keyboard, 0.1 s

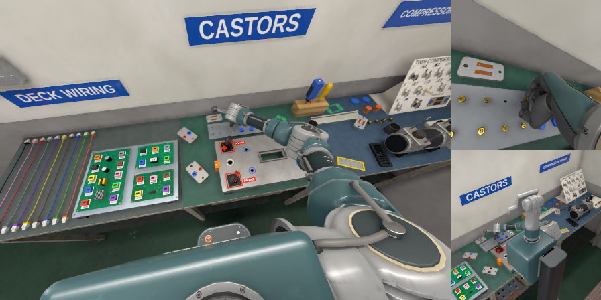R 40 689 579, -7 100 2, 26 0 96, 1, tips 17 34 106, 18 57 107, 6 43 71, -10 41 63, -22 40 57. Base. Head -10 60. Camera 718, 0 87 50, 100 0 0

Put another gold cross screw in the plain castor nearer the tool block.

> x1
